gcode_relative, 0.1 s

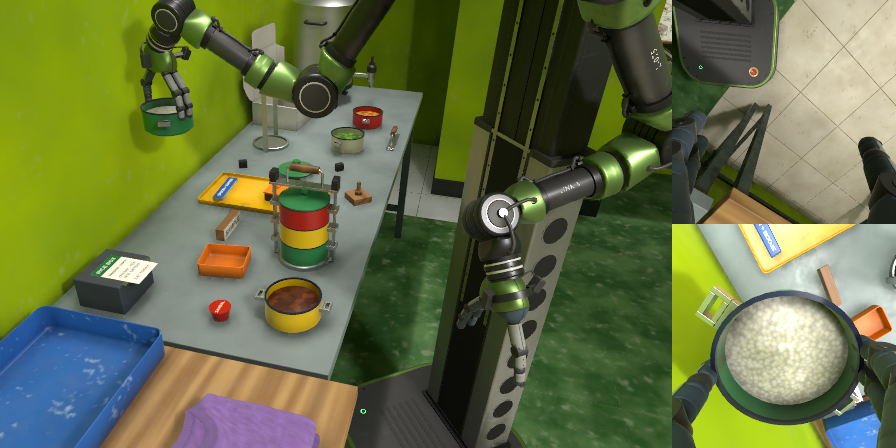R 563 -500 1127, 0 0 -100, -53 85 0, 112, tips 0 -64 146, 12 66 147, -12 66 147. L 153 290 911, 0 0 -100, 1 100 0, 126, tips 0 75 145, 12 -74 147, -12 -74 147. Base. Camera 691 795 1566, -35 -78 -52, -92 40 3

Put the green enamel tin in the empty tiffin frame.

T1 G91 G1 X-0.1 Y-0.4 Z-0.1 A0.1 B-0.1 C0.0 S97.0
T2 G91 G1 X-0.1 Y-0.5 Z0.1
M100 (base) -11.5 -22.4 -1.2
